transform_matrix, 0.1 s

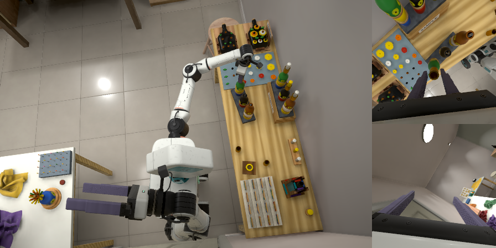R -105 -147 1023, -97 8 24, -20 36 -91, 128. L 403 590 231, -1 0 -100, -39 -92 0, 43. Base. Camera 224 -209 1694, -10 33 -94, 99 0 -10
right matrix: 0.162 -0.196 -0.967 -0.105 0.929 0.360 0.082 -0.147 0.332 -0.912 0.240 1.023; gripper: 0.128
left matrix: 0.923 -0.386 -0.007 0.403 -0.386 -0.923 -0.002 0.590 -0.005 0.005 -1.000 0.231; gripper: 0.043
base: 0.000 0.000 0.000

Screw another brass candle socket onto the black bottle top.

right matrix: 0.162 -0.196 -0.967 -0.105 0.929 0.360 0.082 -0.147 0.332 -0.912 0.241 1.023
left matrix: 0.933 -0.361 -0.005 0.403 -0.361 -0.933 -0.003 0.588 -0.004 0.004 -1.000 0.257
